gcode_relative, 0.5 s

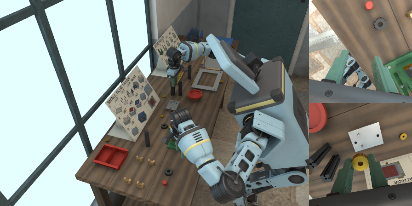R 588 -133 185, 1 0 -100, 9 100 0, 26. L 378 406 200, -1 0 -100, 71 -71 -1, 42. Base. Camera 156 1114 1083, 33 -71 -62, -93 -37 -7

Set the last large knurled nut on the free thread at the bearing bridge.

T1 G91 G1 X-60.8 Y130.3 Z13.9 A-0.2 B0.3 C46.0 S15.9
